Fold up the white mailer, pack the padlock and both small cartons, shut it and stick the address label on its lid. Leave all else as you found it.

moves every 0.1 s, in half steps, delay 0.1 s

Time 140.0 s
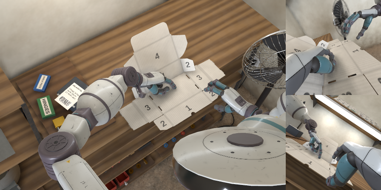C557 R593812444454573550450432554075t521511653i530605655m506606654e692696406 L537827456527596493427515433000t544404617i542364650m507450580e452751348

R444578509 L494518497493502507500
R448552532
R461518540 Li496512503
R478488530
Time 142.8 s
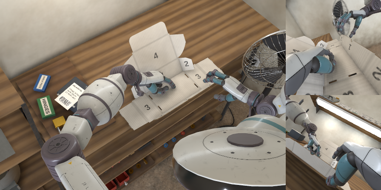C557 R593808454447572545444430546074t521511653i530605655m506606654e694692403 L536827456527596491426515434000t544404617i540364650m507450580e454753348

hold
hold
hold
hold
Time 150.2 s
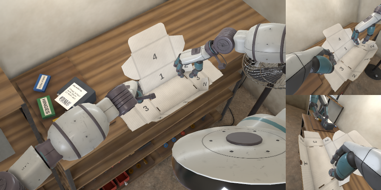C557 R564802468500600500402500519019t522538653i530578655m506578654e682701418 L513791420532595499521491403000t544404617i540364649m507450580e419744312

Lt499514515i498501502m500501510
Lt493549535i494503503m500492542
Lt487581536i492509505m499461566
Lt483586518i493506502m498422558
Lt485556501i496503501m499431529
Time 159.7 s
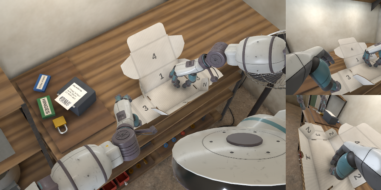C557 R561821467500600501402500519010t522544651i529573653m506577654e677713422 L507798416528583548549531418075t522490653i530395655m506394654e417756293

Le494494487
hold
L500502502
Li500499499
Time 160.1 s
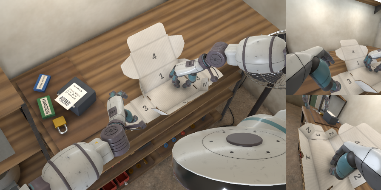C557 R561821467500600500402500519011t522544652i529573654m506577654e677713422 L503796419538579548550526418075t522490653i530395655m506394654e414754290

Lt499506500i500491498m500496500
Lt498524497i500472492m500481496
Lt499540489i500457483m500467490
Lt499542481i500461480m500460483
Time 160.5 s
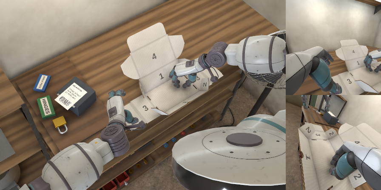C557 R561821467500600500402500519011t522543652i529573654m506577654e677713422 L503797419538579548550526418094t521499653i530382652m506387654e414754289

Lt500530480i500476485m500466482
Lt501515488i500488492
Lt502506494m500491494
Lt501502497
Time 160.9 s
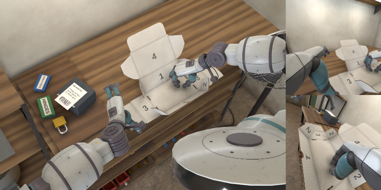C557 R561821467500600500402500519011t522543652i529573654m506577654e677713422 L503797419538579548550526418119t521544632i530341632m506342633e414754289

Lm500499499
hold
L500502504498500498500
L496508514493506489500
L491514527489512478500
L489522539486516470500e488460519
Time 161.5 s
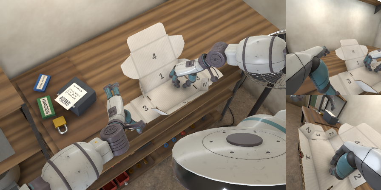C557 R562821467500600500402500519011t522543652i529573654m506577654e677713422 L503797420541579546550523417119t521545630i530340631m506340632e414753290

L494530548484516466500
L506540553486514470500
L520552553491512477500
L538568549498506486500e534536549
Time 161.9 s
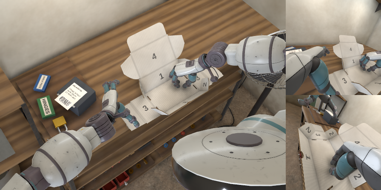C557 R561821467500600501402500519012t522543652i529573654m506577654e677713422 L503803428561572533543504410119t521545630i530340631m506340632e413746296

L553576545501502492500e549568542
L563568544505500493500e558588535
L565556546509500489500e563594526
L563540546512498481500e565594514
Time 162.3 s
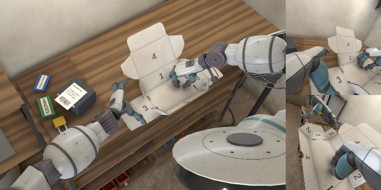C557 R562821467500600500402500519012t522543652i529573654m506577654e677713422 L513816437568567530540500409119t521545630i530340631m506340632e421756305

L556528539513498473500
L542516517511498477500
L529510493508500485500
L524502481505498491500
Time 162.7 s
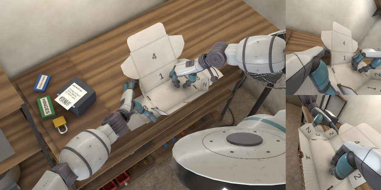C557 R562821467500600500402500519012t522543652i529573654m506577654e677713422 L524821445577554535541501409119t521545630i530340631m506340632e432772307

L523504481503496494500
L523504491503490494500i500501500
L522502505505482495500i500501500
L527502511505474495500
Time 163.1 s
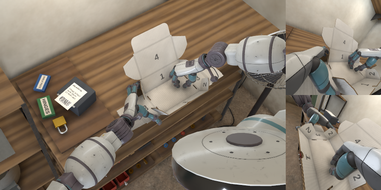C557 R561821467500600500402500519012t522543652i529573654m506577654e677713422 L529821442578549539543502410119t521545630i530340630m506340632e437781301

L527502513503472494500e593592463
L517502508502480496500e565560478
Le531526490
hold
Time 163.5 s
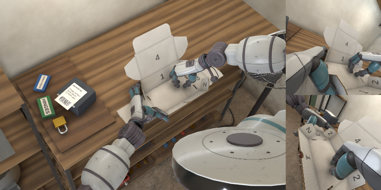C557 R562821467500600500402500519012t522543652i529573654m506577654e677713422 L533821444573546552557502418119t521545630i530340630m506340632e452797294

L502500504500498500500
Lt501499500
hold
hold
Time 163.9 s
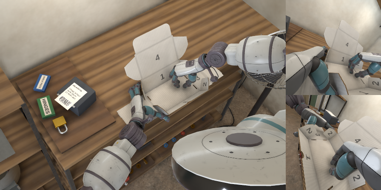C557 R561821467500600500402500519013t522542652i529573654m506577654e677713422 L533821444572545553558502419119t521545629i530340630m506340632e453798294

hold
hold
L502498504t501498502m500502502
L502494504502500498500t501494504m500505505
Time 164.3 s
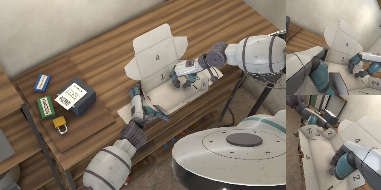C557 R562821467500600500402500519013t522542652i529573654m506577654e677713422 L533821444572545553558502419119t521544630i530340630m506340632e453798294

L501492506t501492509m500508508
L501492506502500498500t501489510m500510509
L501492506502498498500t502488509m500511509
L502492504502498498500t503497503m500511508
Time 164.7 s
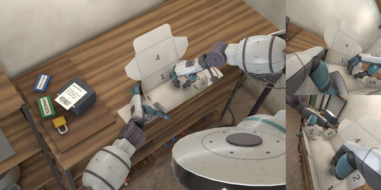C557 R562821467500600500402500519013t522542652i529573654m506577654e677713422 L532819444573544553558502418119t519539636i530340630m506348640e453798294

L503494504t503502496m500511508
L503492506502498500500m500511507
L503494506t502500499m500501500
L503494504502500498500t502495505i500503502m500499498
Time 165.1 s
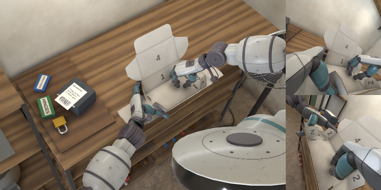C557 R562821467500600500402500519013t522542652i529573654m506577654e677713422 L532818445573542554558503419119t519539634i530340630m505361650e454799293

L503494504502500498500t502491507i500505503m501501498
L502494504t503491505i500506503m501504500
L502494504t503498501i500501501m501502500
Lt503502500
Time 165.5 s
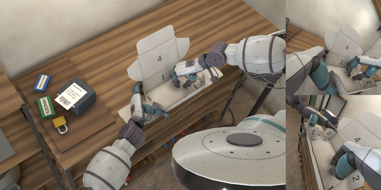C557 R562821467500600501402500519013t521542652i529573654m506577654e677713422 L532817445574541554558503418119t519533639i530345633m505362648e454799293

hold
Lm500501501
L502498502t502499500i500501500
Lt501498501i500502501m500502501
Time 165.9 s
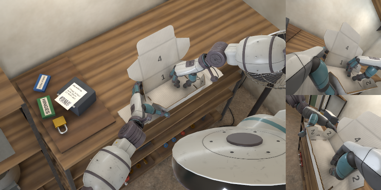C557 R562821467500600500402500519013t521542652i529573654m506577654e677713422 L532817445573541554558503419119t520536638i530344633m505361649e454799293

Lt501497502
Li501501501m500503501
Lt502497502i501501501
Li501502502m501504501
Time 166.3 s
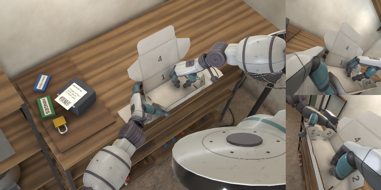C557 R562821467500600500402500519013t521542652i529573654m506577654e677713422 L532817445573541554558503419119t519534639i530346634m505362649e454799293

Lt501497502i500502502
L502500502500500500500t501496502i500502501m501504501
Lt501496502i500502501m500505501
Lt501497502
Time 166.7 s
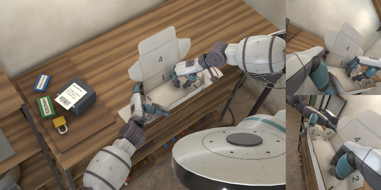C557 R562821467500600500402500519013t521542652i529573654m506577654e677713422 L532817445573541554558504419119t519533640i530348636m505363650e454799293

Li500502501m500504501
Lt500496502i500503503m501506503
Lt500495502i500504503m501507503
Lt501495502i500503503m501507503
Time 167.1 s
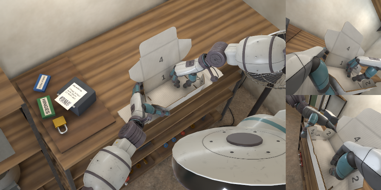C557 R562821467500600500402500519013t521542652i529573654m506577654e677713422 L532816445573541555559504419119t520529642i530351638m505365651e455799293

Lt501494503i500503503m501507503
Lt500494502i500503502m500507502
Lt500494502i500504502m500507502
Lt500494502i500503502m500508502
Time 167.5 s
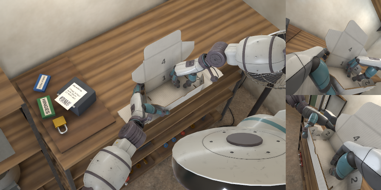C557 R562821467500600500402500519013t521542652i529573654m506577654e677713422 L532816445573541555559504419119t520524644i529355641m506369653e455799293

Lt500496502i500503502
Lt500496502i500502502m500507502
Lt501495502i500503502m500508502
Lt501495502i500503502
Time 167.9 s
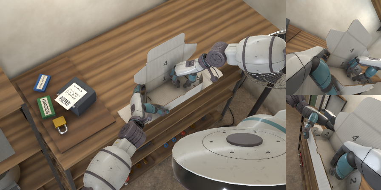C557 R562821467500600500402500519013t521542652i529573654m506577654e677713422 L532816445573541555559504419119t520520646i529358644m506371654e455799293

Lt500495502m500508501
Li500502501
Lt500494502i500503502m500509501
L506504503500498500500t500494502m500510501
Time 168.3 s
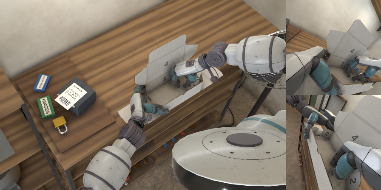C557 R562821467500600501402500519013t521542652i529573654m506577654e677713422 L532816445573541554558504419119t520518648i529362646m506372655e454799293

L506504503500496500500t500493502i500503502m500511501
L506502503t500493502i500503501m500512501
Lt500492502i500503501m500514501
Lm500515501
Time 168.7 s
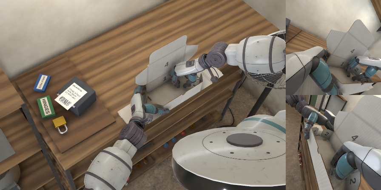C557 R562821467500600501402500519013t521542652i529574654m506577654e677713422 L533816445573541555559504419119t520516649i529365647m506371655e456800292

L503504504
R502502500498500498500t500496501i501504501m500502500 Li501502501
R502476496495502489500t500493501i501507501m500505500
R503446492496504485500t500489501i500511501m500510501 Li500500501m500514501
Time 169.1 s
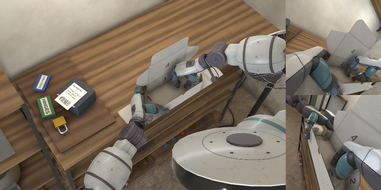C557 R562821467501600500402501519017t521540653i530576654m506577654e677712422 L533816445573541555559504419119t521514650i530367648m506371655e455800292

R503422490501514494500t500490500i500510500m500510500 L500502502
R505420489505526509500t500493500i500507500m500508500
R505436489506534517500m499506500
R503456490506536519500e528452471 Le500500500
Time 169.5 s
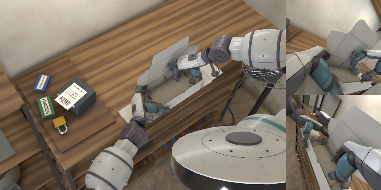C557 R563806465502600501405501531038t521529653i530588655m506588654e681704419 L533816445572541556559504420119t522514650i529366649m506371655e457801292

R501468494508536519500m500501500e523470473
R498470498510532519500m500499500
R498472498512528520500m500498500
R498472498512528518500
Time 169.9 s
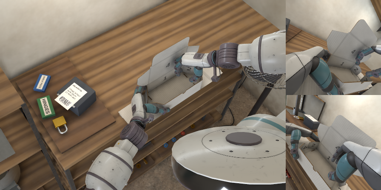C557 R562800464491599507414489550041t521528653i530588655m506590654e686696413 L533816445572541556559504420119t522514650i529366649m506371655e457801292

R498474500514528518500 Lt497494501i500502500m501514501
R498474502518530520500
R495476505520530521500 L500502502498500498500
R491474511522530521500
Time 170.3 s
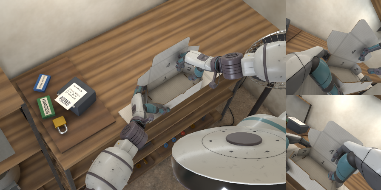C557 R562793464479596521430470565040t521528653i530588655m506588654e689696409 L533816445572541556560504420119t522514650i529368649m507371655e457801292

R484478518524530521500
R476488535520520519500
R467500554513508512500
R463506572507502505500
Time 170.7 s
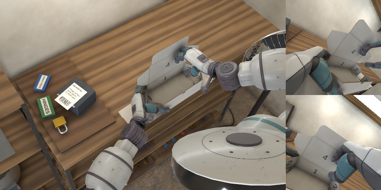C557 R558789470472588537447453570039t521528653i530588655m506588654e688700410 L533816445572541556560504420119t522514650i529368649m507371655e457801292

R469508573506500503500 Lt497493501m499516501
R511506556 Li501503501
R558504539m500503501
R580506538500506500500 Li501506502
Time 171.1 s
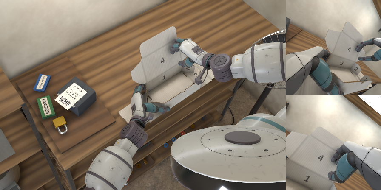C557 R555791483470587540448450569039t521528653i530587655m506587654e684704416 L533816446573540556560503420119t524515650i529365648m506370654e456801293

R575514545500512500500m500503501
R556524553500518500500m500503500
R542526551500520500500 L498504500
R546522522498516500500m500501500 Lt494493501i502505502m501517501
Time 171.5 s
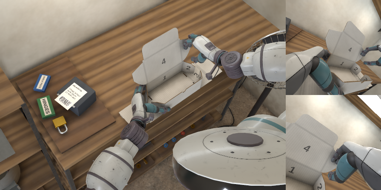C557 R569793492473586543454449573039t521528653i530586654m506590655e688700411 L533816445572540556560503420119t524514650i530367648m506371654e457801292

R560514485i500503500m500499500
R573506450i500503500e536468452
R574506437498500500500e539466444
R557518459484496502500m500499500
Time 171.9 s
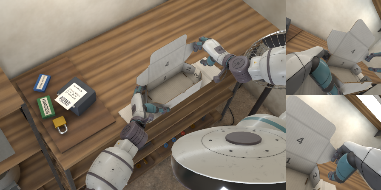C557 R582796488475587544458450576041t521528653i530589655m506589655e691697407 L533816445572540556560504420119t521515650i531370650m507372654e457802292

R536538488465492504500i500499500 Lt497493501i499501500m499516501
R519558510453490504500
R510570515453488504500
R496578514467492504500
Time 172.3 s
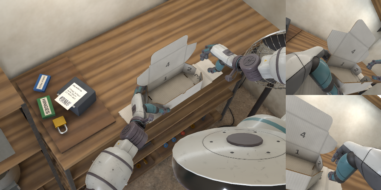C557 R589805484472594521455468583040t521528653i530588655m506588655e694693402 L533816445573540556560504420119t521515650i531370650m507372654e457801292

R481576510485496506500
R465554494493496511500
R456524479492494519500
R453506470489494523500
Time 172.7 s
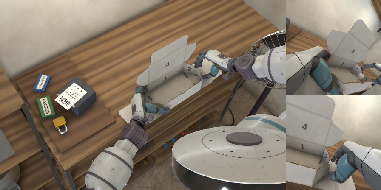C557 R584817483465593507453476585040t521528653i530588655m506588655e689700409 L533816445573540556560504420119t521515650i530370649m507372654e456801292

R455504470487494521500
R457504475490494519500t503499500e491518511
R464504480492496515500 Lt499493501i500502501m499515501
R480500485t507497501
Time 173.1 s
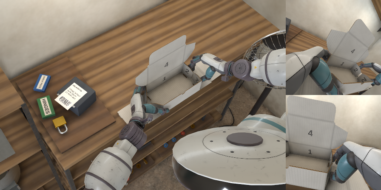C557 R576818478453588499453475585037t516530652i529587654m506588655e689705410 L532816445572541556560504420119t520515650i530369649m506371654e456801292

R509490495502502496500t508496501
R534482502510504485500t508496501i501501500
R552474502517506480500t508496501
R561470495527508477500t503498500
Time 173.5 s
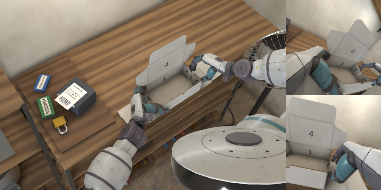C557 R580816478457590503453474585041t524527653i530588654m506588655e690703409 L533816445573540556559504420119t521515650i530369649m506371654e456801292

R560468483539512479500t498500500
R552472472545514481500t496501500
R538478466544512483500
R526484467540510487500
